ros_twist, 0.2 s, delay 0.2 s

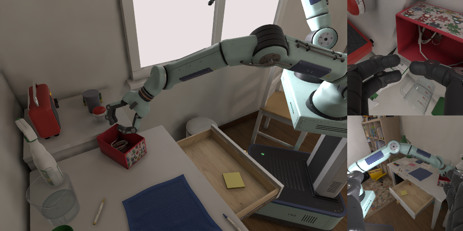R 548 -87 644, -14 97 -21, 98 10 -16, 152, tips 0 -92 177, 15 90 178, -15 90 178. L 907 498 246, 65 33 -69, -76 19 -62, 13, tips 0 19 159, 15 -17 160, -15 -17 160. Camera 491 1065 787, 23 -77 -60, -96 -27 -2

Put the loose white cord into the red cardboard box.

right_twist: {linear: {x: 0.000, y: 0.000, z: 0.000}, angular: {x: 0.00, y: 0.00, z: 0.00}}
right_gripper: {position: 0.152}
right_thumb: {thumb_x: 0.000, thumb_y: 0.000, thumb_z: 0.000}
right_index: {index_x: 0.000, index_y: 0.000, index_z: 0.000}
right_middle: {middle_x: 0.000, middle_y: 0.000, middle_z: 0.000}
left_twist: {linear: {x: -0.158, y: -0.026, z: 0.089}, angular: {x: -0.16, y: -0.05, z: -0.08}}
left_gripper: {position: 0.014}
left_thumb: {thumb_x: 0.000, thumb_y: 0.000, thumb_z: 0.000}
left_index: {index_x: 0.000, index_y: 0.000, index_z: 0.000}
left_middle: {middle_x: 0.000, middle_y: 0.000, middle_z: 0.000}
